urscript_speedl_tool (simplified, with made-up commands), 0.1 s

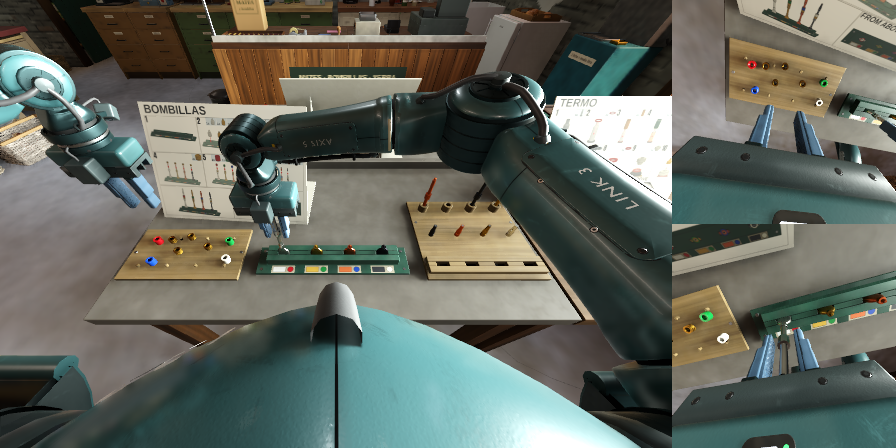R -127 380 299, 0 100 0, 100 0 -3, 28. L -377 304 315, -1 100 0, 100 1 0, 30. Base. Head 0 50. Camera 493, 0 77 64, 100 0 0

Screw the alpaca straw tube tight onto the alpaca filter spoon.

right: speedl(in_tool([0.000, 0.000, 0.000, 0.01, 0.01, -1.99]), a=5)
right: rq_move(191)
left: speedl(in_tool([0.000, 0.000, 0.000, 0.00, 0.00, 0.00]), a=5)
left: rq_move(186)
set_base([0.000, 0.000, 0.00])
set_head([0.00, 0.00])
